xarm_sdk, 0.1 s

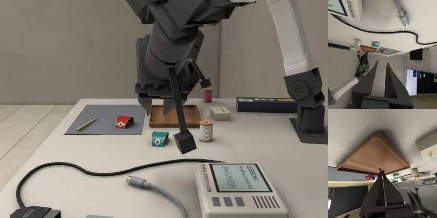R 384 -375 37, 21 63 -75, -94 33 1, 4. L 373 32 124, 28 -78 -56, 95 31 4, 24. Camera 259 672 297, 15 -96 -25, -99 -16 0
right.set_servo_cartesian([383.8, -375.4, 37.4, 179.3, 41.3, -109.6])
right.set_gripper_position(42)
left.set_servo_cartesian([372.8, 31.8, 123.6, 175.8, 55.6, 104.8])
left.set_gripper_position(275)

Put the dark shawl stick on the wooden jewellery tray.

right.set_servo_cartesian([384.0, -377.8, 35.0, 179.6, 40.6, -109.4])
right.set_gripper_position(0)
left.set_servo_cartesian([372.5, 33.6, 125.8, 176.0, 56.2, 106.0])
